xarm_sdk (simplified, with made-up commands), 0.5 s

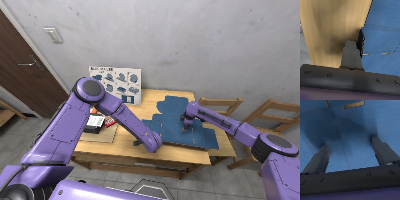R 553 -163 16, 0 8 -100, -100 0 0, 94. L 385 33 30, 32 0 -95, 95 1 32, 0. Base. Head 9 48. Camera 125 14 730, 66 10 -74, 16 -99 0
right.set_servo_cartesian([553.4, -163.1, 15.8, -179.9, 4.7, -89.8])
right.set_gripper_position(847)
left.set_servo_cartesian([385.1, 33.3, 30.4, 161.0, 0.2, 90.2])
left.set_gripper_position(0)
base.move(0.0, 0.0, 0.0)
head.move(9.0, 48.1)

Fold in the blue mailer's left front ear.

right.set_servo_cartesian([552.0, -164.0, 4.6, -180.0, 5.1, -89.5])
right.set_gripper_position(850)
left.set_servo_cartesian([450.0, 28.4, 32.9, 170.6, 10.2, 90.2])
base.move(-0.2, 0.0, 0.0)
